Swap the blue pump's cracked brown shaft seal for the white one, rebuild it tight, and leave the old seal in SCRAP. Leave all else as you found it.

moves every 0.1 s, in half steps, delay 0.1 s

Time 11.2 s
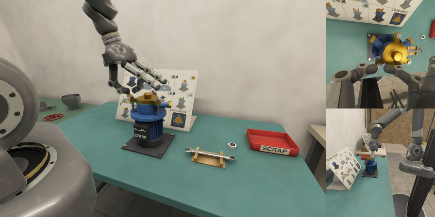C521 R473539393526597502591477465013t500481657i530625657m500517660r470625657e450418309

R500514500
R498508499
hold
hold
Rt500504501m500496500
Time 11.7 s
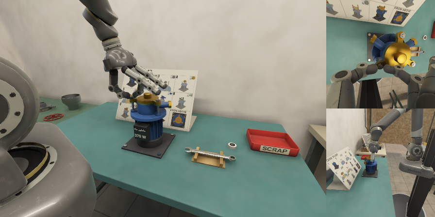C521 R473543392526597502590476465013t500481657i530625657m500517660r470625657e451418311

Rm500495500
Rt500504500m500495500
R502500501497496500500t500504500m500495500
R502500501493478500500t500501500m500500499
R502500501488456499500t500501499i500498502m500496498r500498502
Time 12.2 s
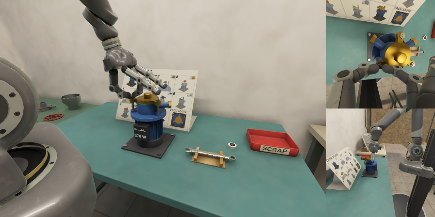C521 R473543392526597501592476468006t500484658i530625657m500514661r470625657e451418311

R502502501483432500500t500503497i500493506m500492495r500493506
R500502500477414498500t500505496i500493506m500489494r500493506
R500500500475408497500i500492506r500492506
R499500502474406499500t500506497i500492506r500492506
R499500502476408500500i500492506r500492506
